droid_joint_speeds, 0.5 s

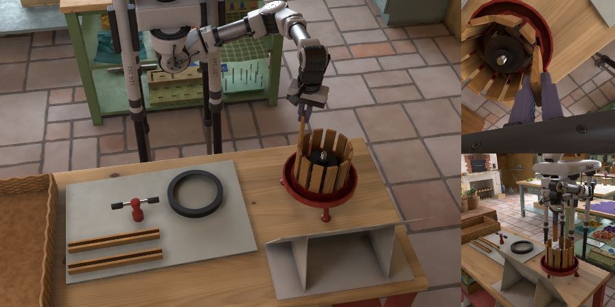R joints -94 106 74 93 72 105 27, 594 360 322, 0 -1 -100, -50 -87 1, 9. Torso joints 676. Base. Camera 1698 -50 1439, -66 11 -74, 16 99 0

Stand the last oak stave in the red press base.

[-0.05, -0.18, 0.18, 0.18, 0.18, -0.19, -0.05, 1.00, 0.000, 0.000, 0.000, 0.000]
